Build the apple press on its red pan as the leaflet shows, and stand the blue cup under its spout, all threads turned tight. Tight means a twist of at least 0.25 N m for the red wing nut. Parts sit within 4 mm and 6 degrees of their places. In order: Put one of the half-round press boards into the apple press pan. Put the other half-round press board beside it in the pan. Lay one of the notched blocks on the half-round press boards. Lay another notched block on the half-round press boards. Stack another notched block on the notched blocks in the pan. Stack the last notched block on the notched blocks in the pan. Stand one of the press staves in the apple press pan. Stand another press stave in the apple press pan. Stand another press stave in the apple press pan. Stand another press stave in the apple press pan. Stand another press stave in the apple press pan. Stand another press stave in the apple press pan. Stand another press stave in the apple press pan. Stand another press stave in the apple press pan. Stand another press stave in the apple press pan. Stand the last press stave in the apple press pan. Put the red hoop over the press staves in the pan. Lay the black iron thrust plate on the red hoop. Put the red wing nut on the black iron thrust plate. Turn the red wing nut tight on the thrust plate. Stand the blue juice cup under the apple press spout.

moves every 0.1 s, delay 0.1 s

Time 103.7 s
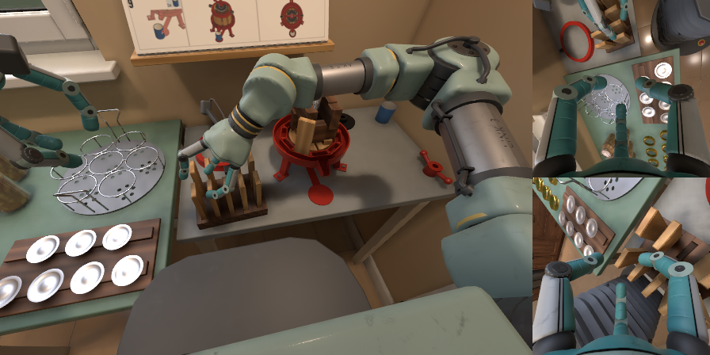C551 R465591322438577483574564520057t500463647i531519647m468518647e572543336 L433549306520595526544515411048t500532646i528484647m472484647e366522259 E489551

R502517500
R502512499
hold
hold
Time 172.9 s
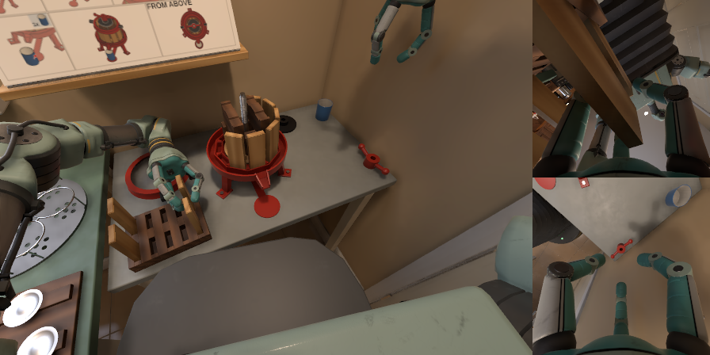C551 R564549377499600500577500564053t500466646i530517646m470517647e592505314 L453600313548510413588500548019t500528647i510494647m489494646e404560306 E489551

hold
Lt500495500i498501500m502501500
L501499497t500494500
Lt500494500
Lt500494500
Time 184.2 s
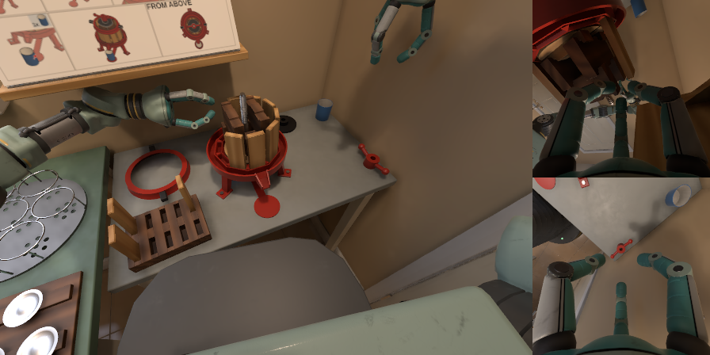C551 R564549377499600500577500564053t500466646i530517646m470517647e592505314 L458580368597515520479501598022t500519646i516491646m484491647e380563287 E489551

L479502423519519504500
L488496420521520501500
L493490419522520499500e474501461
L496485419521520497500e477497463
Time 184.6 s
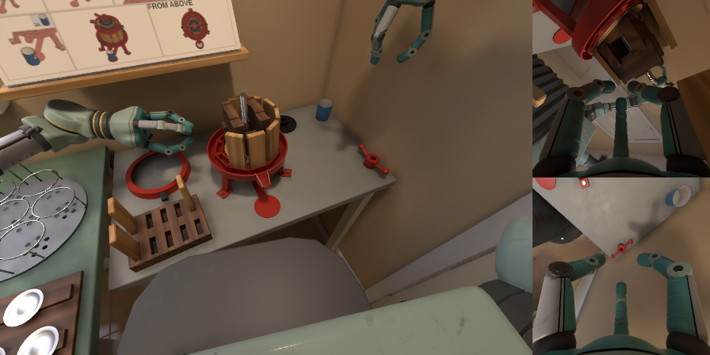C551 R564549378500600500577500564053t500466646i530517646m470517647e593505314 L451581343598517504500479598022t500519646i516491646m484490647e369564273 E489551

L496480420521520496500
L495477421519519496500
L493474422518518496500
L490472423517518497500
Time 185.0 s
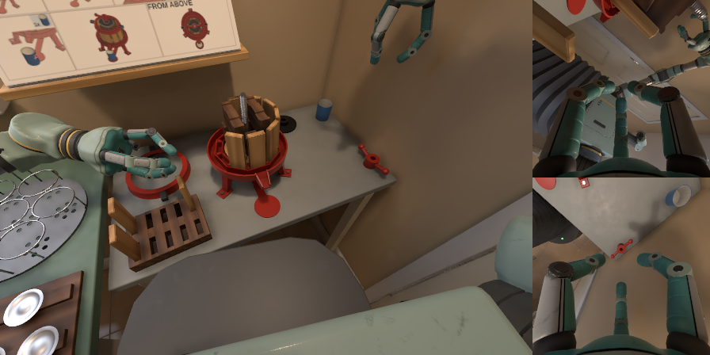C551 R564549378500600500577500564053t500466646i530517646m470517647e592505314 L450575317598515487519457588022t500519646i516491646m484490647e361562259 E489551

L486473424514519498500
L480475425512520500500
L472483429507522505500
L462494435501524512500e493485475
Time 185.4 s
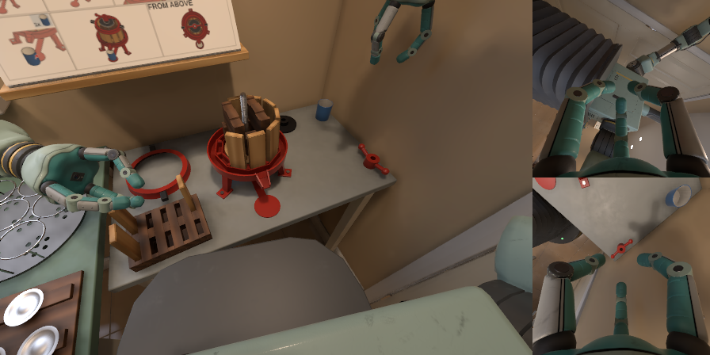C551 R564549378500600500577500564053t500466646i530517646m470517647e592505314 L445567291594517469535443575022t500519646i516491646m484490647e357558245 E489551

L456512452495524520500e497487491
L453533475488522528500
L458548501485519531500
L466555523484517532500
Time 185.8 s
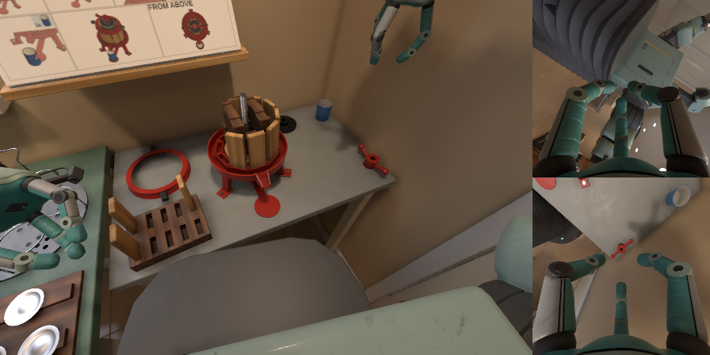C551 R564549378500600500577500564053t500466646i530517646m470517647e592505315 L430573276577534446564459565022t500519646i516491646m484490647e356555245 E489551

L477552537486515527500
L487543544488514522500
L495530545491513515500
L500517544492513509500e538486569
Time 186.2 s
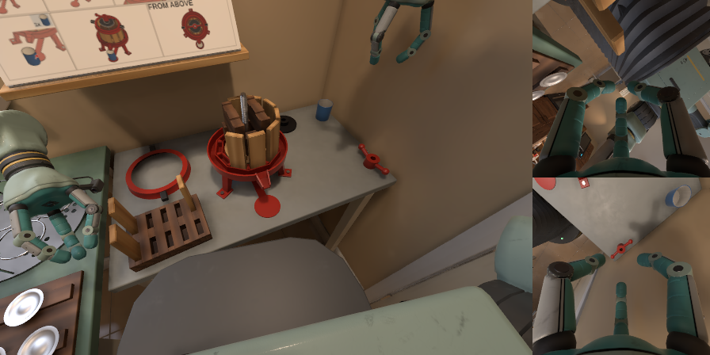C551 R564549378500600500577500564053t500466646i530517646m470517647e592505314 L421590286555543428582491557022t500519646i516491646m484490647e364556266 E489551

L502507536495510504500e534481556
L502501522497506502500
hold
hold
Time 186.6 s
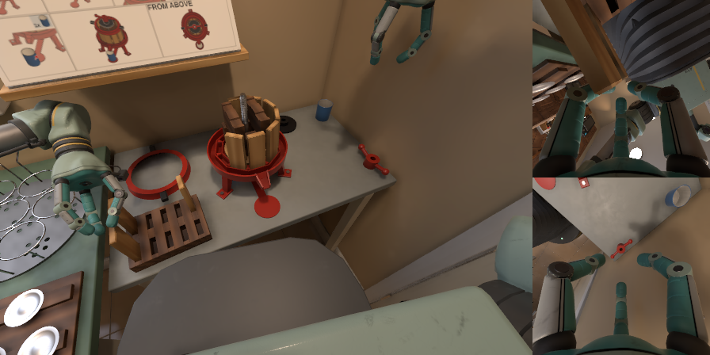C551 R564549377499600500577500564053t500466646i530517646m470517647e592505314 L421593297545540420588499548022t500519646i516491646m484490647e372552279 E489551

hold
hold
hold
hold
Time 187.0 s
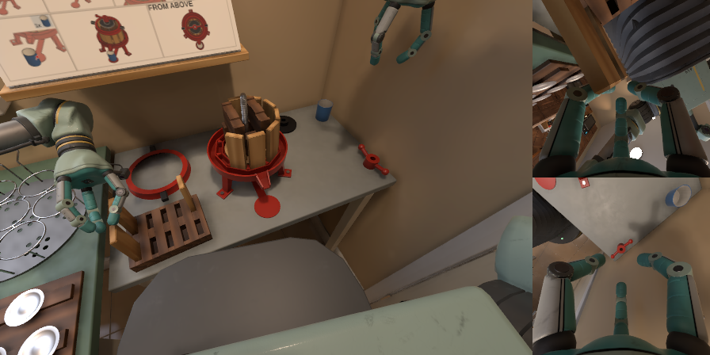C551 R564549378500600500577500564053t500466646i530517646m470517647e593505314 L421593298544541420588499548022t500519646i516491646m484490647e372552280 E489551

L502500499
hold
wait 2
Lt500509500i494503500m506504500
hold
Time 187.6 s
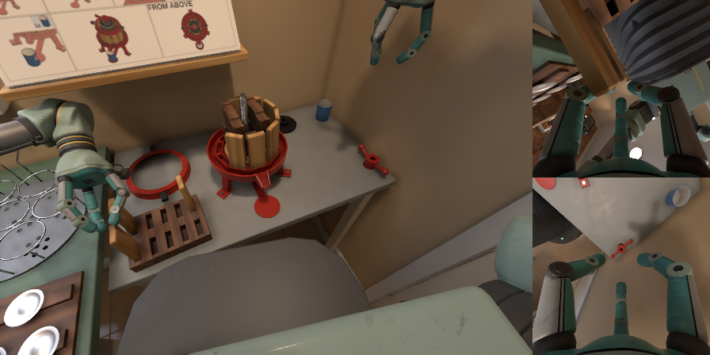C551 R564549378500600500577500564053t500466646i530517646m470517647e593505314 L421594298544541420588499548022t500519646i516491646m484490647e372552280 E489551

hold
hold
hold
hold
hold
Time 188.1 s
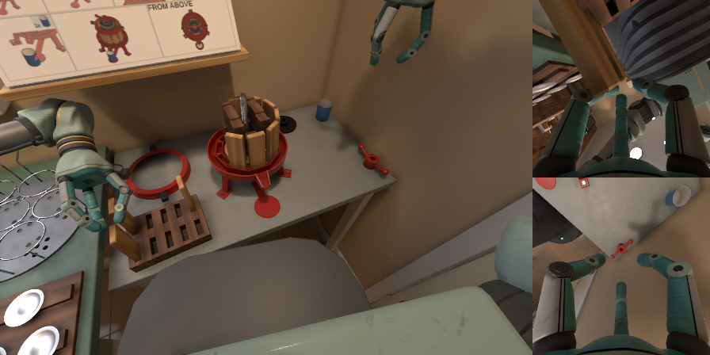C551 R564549378500600500577500564053t500466646i530517646m470517647e593505314 L421594298544541420588499548019t500528646i511494646m490494647e372552280 E489551

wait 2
L501506498500501500500
L501513497
L501518497
L500517497
L500511498
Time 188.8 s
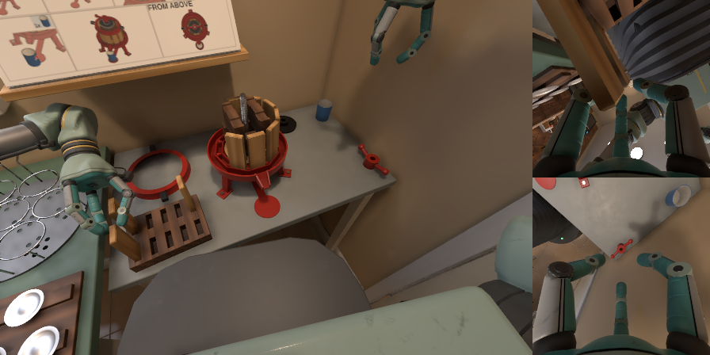C551 R564549378500600500577500564053t500466646i530517646m470517647e593505314 L421598297544541420588499547019t500528646i511494646m490494647e373555280 E489551

hold
L501501499
hold
hold
Lt500495500i498501500m502501500
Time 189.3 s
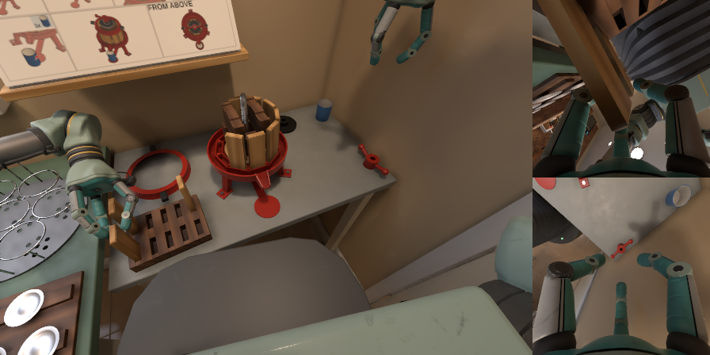C551 R564549378500600500577500564053t500466646i530517646m470517647e593505314 L421600297544541420588499547019t500528646i511494646m490494647e373556280 E489551

hold
Lt500495500
Lt500495500
Lt500495500
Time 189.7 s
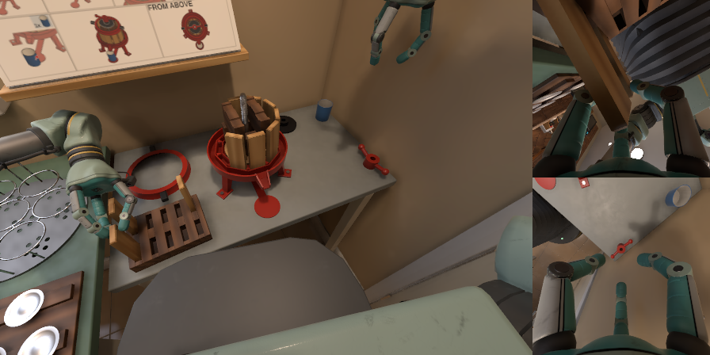C551 R564549378500600500577500564053t500466646i530517646m470517647e593505314 L421600297544541420588499547012t500522647i509495646m491495647e373556280 E489551

Lt500495500
Lt500489495i486508491m515509490
Lt500478487i472517477m528517476
Lt500470479i465521464m535522463
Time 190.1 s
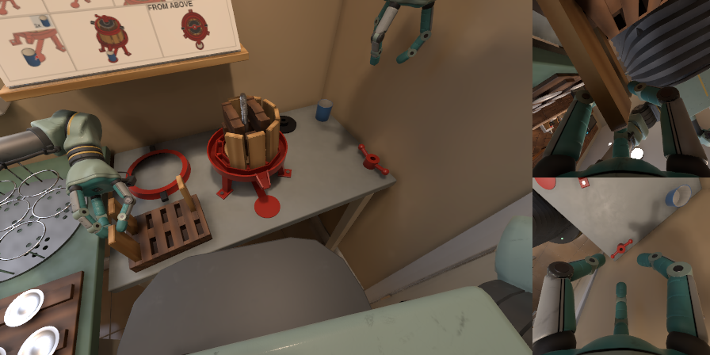C551 R564549378500600500577500564053t500466646i530517646m470517647e593505314 L421600297544541420588499547005t500518646i505496645m495496645e373556280 E489551

Li467520466m534521465
L501499499t500471481
hold
L502499499
L503499500
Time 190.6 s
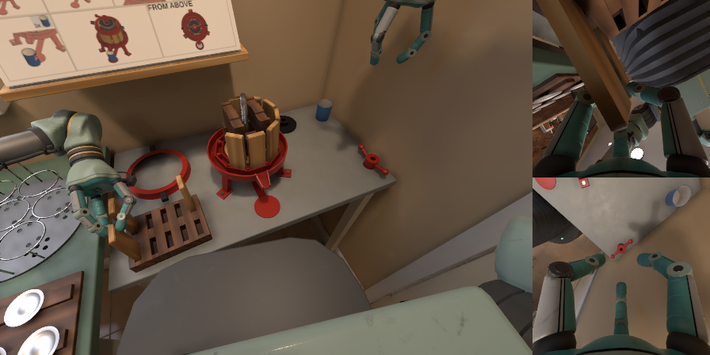C551 R564549378500600500577500564053t500466646i530517646m470517647e593505314 L421600297544541420588499547004t500517645i505496644m495496645e373556281 E489551

hold
L503498500
hold
L503498499
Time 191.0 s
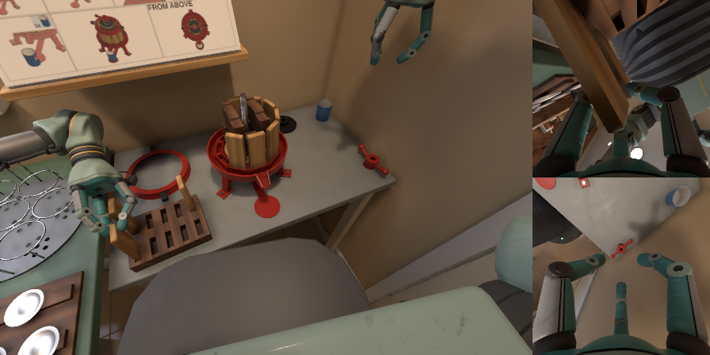C551 R564549378500600500577500564053t500466646i530517646m470517647e593505314 L422600298544541420588499547004t500517645i505496644m495496645e374556281 E489551

L502499499
hold
hold
hold
L501493499
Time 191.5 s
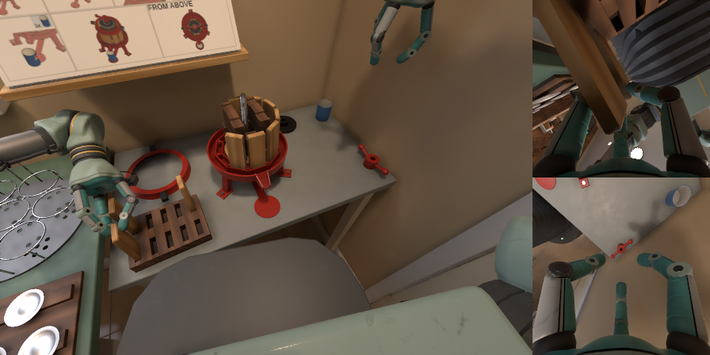C551 R564549378500600500577500564053t500466646i530517646m470517647e593505314 L422600298544541420588499547004t500517645i504495644m495496645e374556281 E489551

L501483499
L501474499
L501469499
Re495501503 L498475494501493500500e491486488
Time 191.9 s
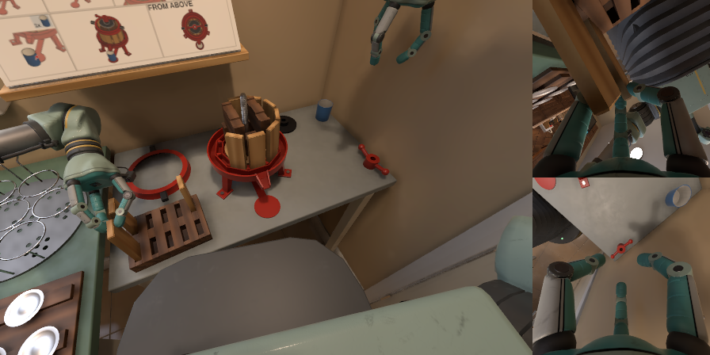C551 R564549378500600500577500564053t500466646i530517646m470517647e593505314 L422594298544541420588499547004t500517645i505496644m495496645e373552281 E489551

L493488485500482500500e476500465
L495497478500471500500e465515443
L504497476500464500500e464523434
L518484483500461501500
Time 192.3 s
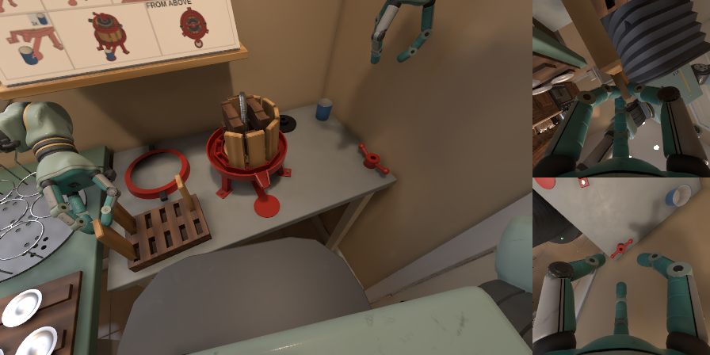C551 R564548378500600500577500564053t500466646i530517646m470517647e592504314 L423590292566541437569498572004t500517645i505496644m495496645e364554265 E489551

L530468494499459501500
L536454508499458501500
L536445520499456500500
L532443530499454500500
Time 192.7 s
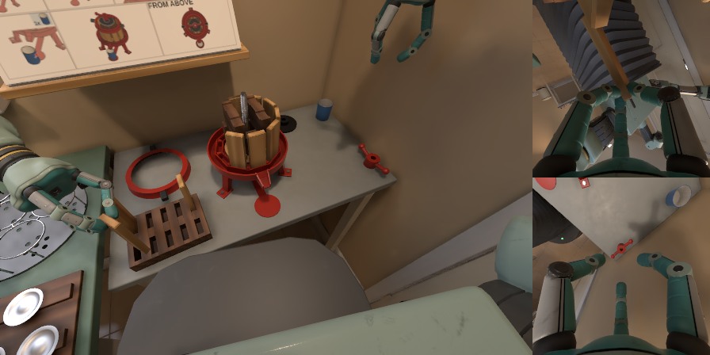C551 R564548378500600500577500564053t500466646i530517646m470517647e592504314 L433578295585542469534500594004t500517645i505496644m495496645e357554247 E489551

L526443537499453499500
L520448541499454499500
L515454542499456499500
L512462543500459499500
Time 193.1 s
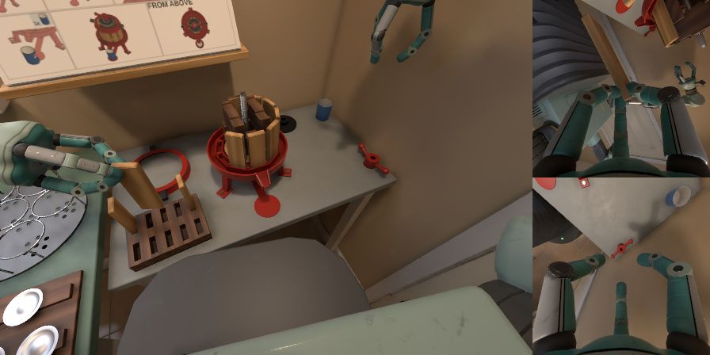C551 R564549378500600500577500564053t500466646i530517646m470517647e592504314 L440561309589542515483501598004t500517645i505496644m495496645e355549239 E489551

L510470542500462499500
L508478541501466499500e503481509
L508485539500469500500e504481516
L508491538501473500500e506479521
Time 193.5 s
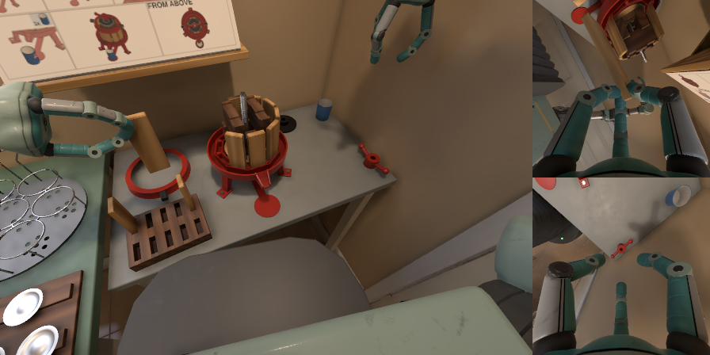C551 R564549378500600500577500564053t500466646i530517646m470517647e592505314 L442553324576542549445502583004t500517645i505496644m495496645e356544240 E489551

L509496539500475500500e508482529
L512503542501477500500
L515510547500477500500
L521520551500480499500
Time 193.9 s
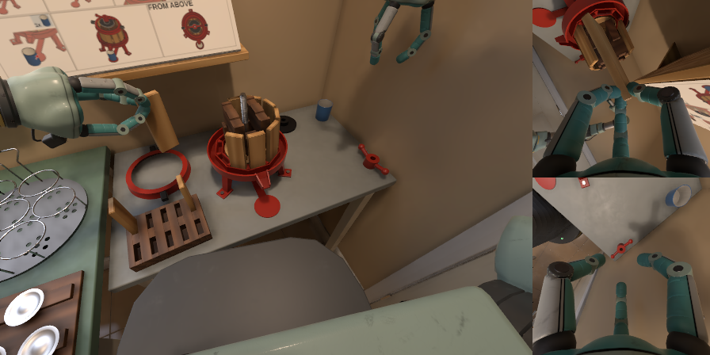C551 R564549378500600500577500564053t500466646i530517646m470517647e592505314 L446555341558542570423502563004t500517645i505496644m495496645e359539251 E489551

L527529556500483499500
L534536557501487499500
L540539557501491500500e537525570
L542537551500494500500e540526564
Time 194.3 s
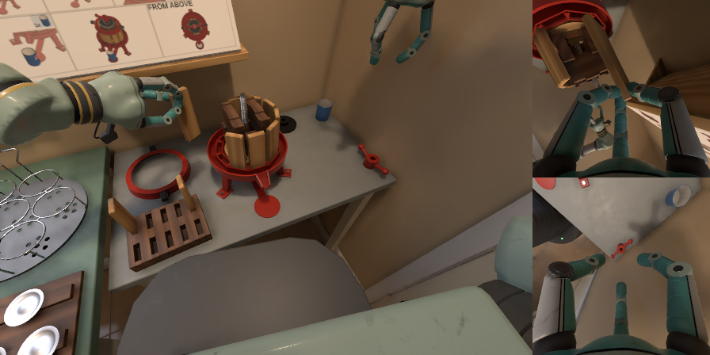C551 R564549378500600500577500564053t500466646i530517646m470517647e592505314 L455565357549541577415503553004t500517645i505496644m495496645e368544272 E489551

L541531544500496500500e540521555
L532521532
L519511518
hold
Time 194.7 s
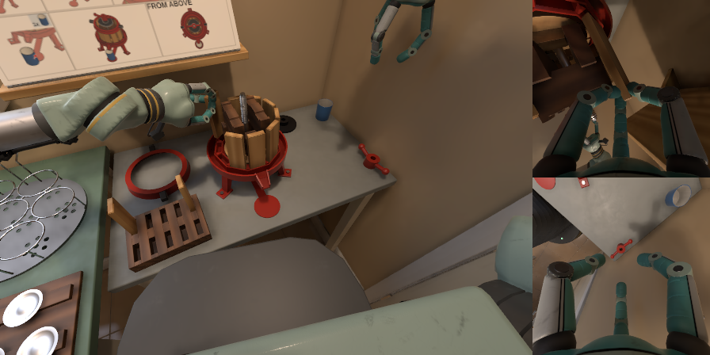C551 R564549377499600500577500564053t500466646i530517646m470517647e592505314 L466574370547541578414503550004t500517645i505496644m495496645e378549287 E489551

L501500500
hold
L500499499500499500500
hold
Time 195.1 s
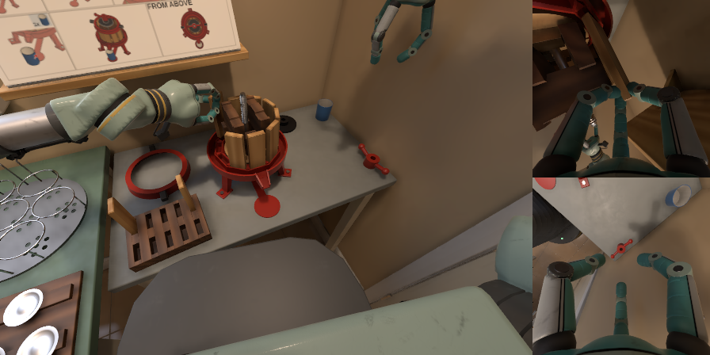C551 R564549378500600500577500564053t500466646i530517646m470517647e592505314 L467574370547541578413503550004t500517645i505496644m495496645e379549288 E489551

hold
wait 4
L499498498
hold
hold
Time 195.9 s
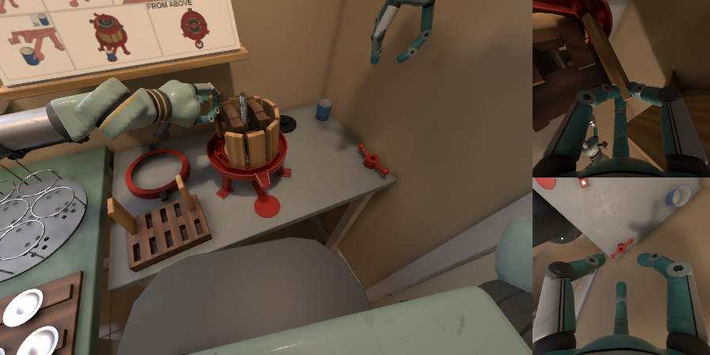C551 R564549378500600500577500564053t500466646i530517646m470517647e592505314 L466574370546541578413503549004t500517645i505496644m495496645e379549288 E489551

hold
L500499499501503499500
L500500499501505499500
L500502499
L500503499501503499500
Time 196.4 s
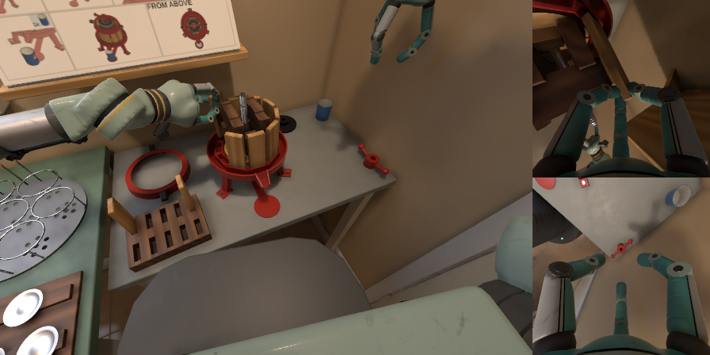C551 R564549378500600500577500564053t500466646i530517646m470517647e592505314 L467574370549540577415504552004t500517645i505496644m495496645e378550287 E489551

L500506499500502499500
L499509499500503498500
L499510499499504498500
L499510499498505498500
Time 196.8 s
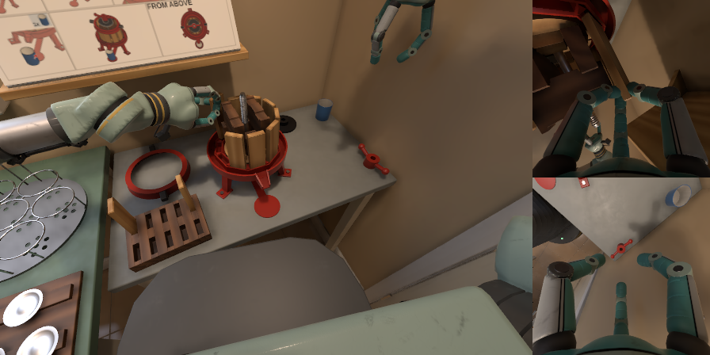C551 R564549378500600500577500564053t500466646i530517646m470517647e592505314 L467576370552540576417505555004t500517645i505496644m495496645e377553286 E489551

L499509499498506498500
L499510499498505498500
L499507498499504498500e498500498
Le500499500
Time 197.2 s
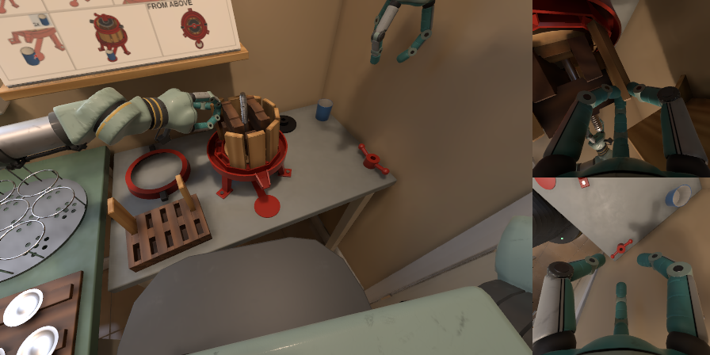C551 R564549378500600500577500564053t500466646i530517646m470517647e592505314 L466580370557540572420508559004t500517645i505495644m495495645e377554285 E489551

hold
hold
hold
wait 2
Lt500490494i482513485m520513483
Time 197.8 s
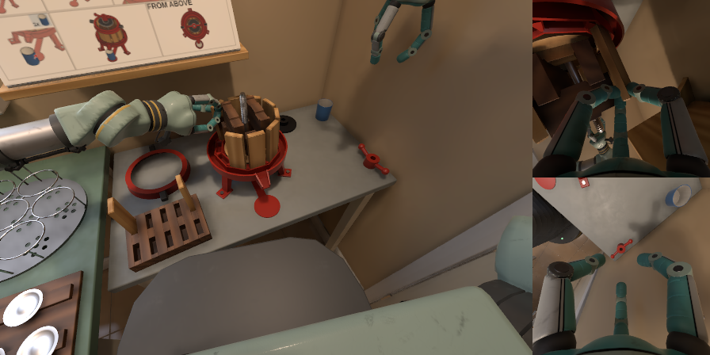C551 R564549378500600500577500564053t500466646i530517646m470517647e592505314 L466580370558540571421509560004t500517644i505495644m495495645e377553285 E489551

Lt500508500i507498502m493498502
Lt500511500
Lt500510500
L500499500t500503500i505498502m495498501
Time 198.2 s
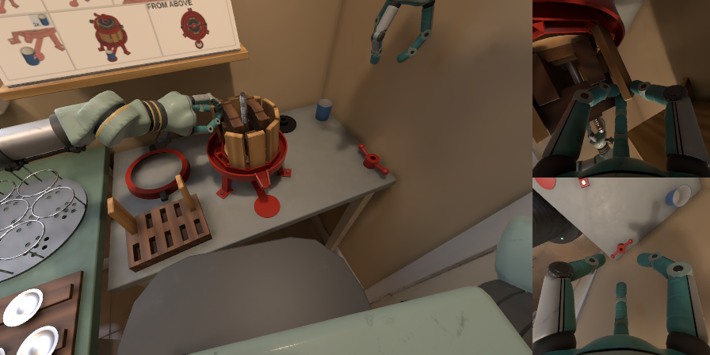C551 R564549378500600500577500564053t500466646i530517646m470517647e592505314 L466581370558540571421509560019t500528644i511494646m489494647e377553285 E489551

Lt500495500i502499501
Lt500493500i501500500m499499500
Lt500494500
Lm501500500
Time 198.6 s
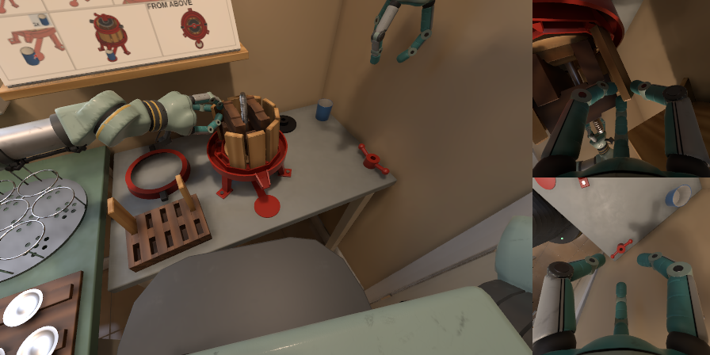C551 R564549378500600500577500564053t500466646i530517646m470517647e592505314 L466581370558540571421509561017t500522644i512493647m488493647e377553285 E489551

hold
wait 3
L500499498m500501500
L501500498
hold
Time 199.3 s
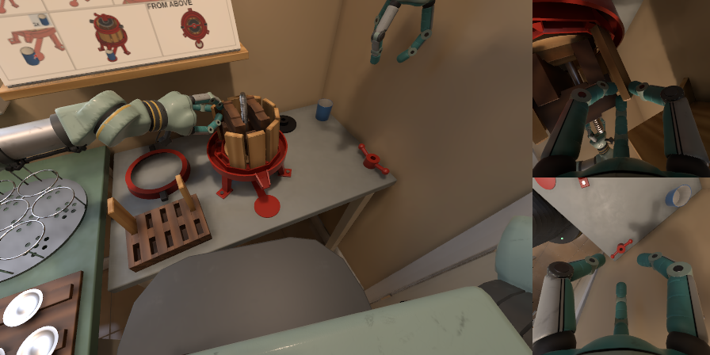C551 R564549378500600500577500564053t500466646i530517646m470517647e592505314 L467581370558540571421509561016t500520644i512493646m488494647e377553285 E489551

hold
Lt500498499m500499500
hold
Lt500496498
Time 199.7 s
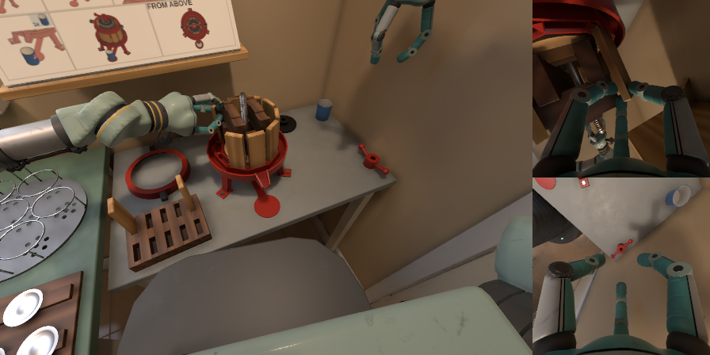C551 R564549378500600500577500564053t500466646i530517646m470517647e592505314 L467581370558540571421509561016t500520644i512493646m488493647e377553285 E489551

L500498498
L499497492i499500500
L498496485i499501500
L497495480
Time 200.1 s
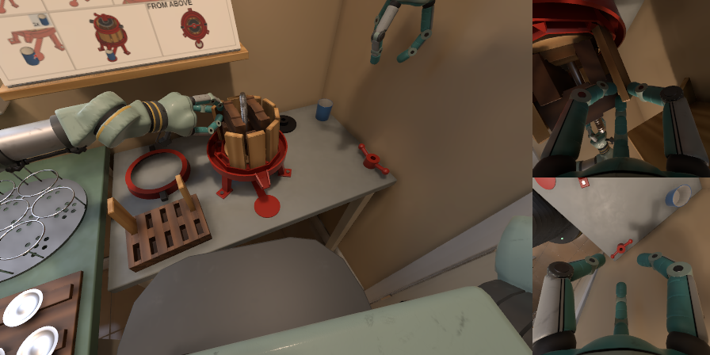C551 R564549378500600500577500564053t500466646i530517646m470517647e592505314 L466580368558540571421509561015t500518643i512493647m488492647e376554284 E489551

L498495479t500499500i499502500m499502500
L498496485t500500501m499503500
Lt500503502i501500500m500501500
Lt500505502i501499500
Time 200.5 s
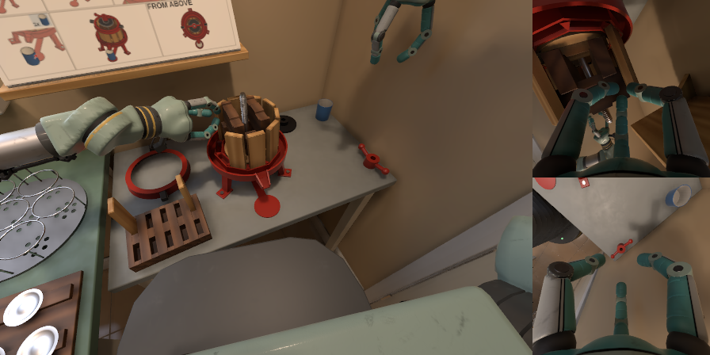C551 R564549378500600500577500564053t500466646i530517646m470517647e592505314 L466580363558540571421509560014t500518644i511494647m487494647e374554281 E489551

Lt500505502m501499500
Lt500504502
hold
hold
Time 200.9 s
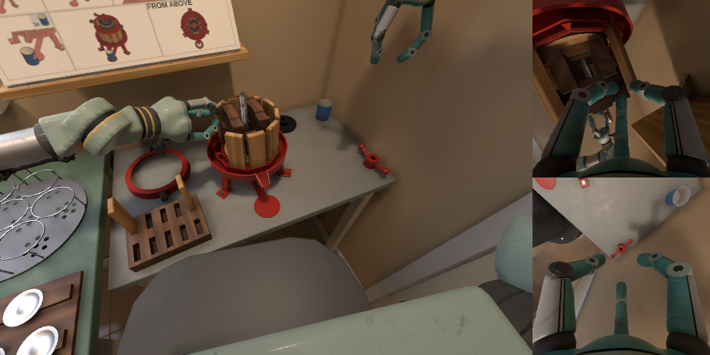C551 R564549378500600500577500564053t500466646i530517646m470517647e592505314 L466580363558540571421509561018t500524646i512493647m488493647e374554281 E489551

Lt500501500
hold
L494499492495497501500t500499500i507495500m492495500e498488499
L483498480485491503500t500498500
L468498465476485504500
